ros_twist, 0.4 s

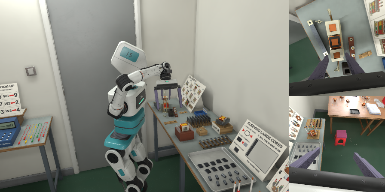R 429 -257 466, 27 -58 -77, -91 -42 0, 128. L 183 589 140, 0 0 -100, 95 32 0, 63. Base. Camera 728 -1478 1060, -33 86 -38, 94 33 -5

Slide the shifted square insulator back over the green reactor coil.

right_twist: {linear: {x: 0.000, y: 0.000, z: 0.000}, angular: {x: 0.00, y: 0.00, z: 0.00}}
right_gripper: {position: 0.128}
left_twist: {linear: {x: 0.000, y: 0.001, z: -0.045}, angular: {x: 0.00, y: 0.00, z: 0.00}}
left_gripper: {position: 0.063}
cmd_vel: {linear: {x: 0.000, y: 0.000}, angular: {z: 0.000}}
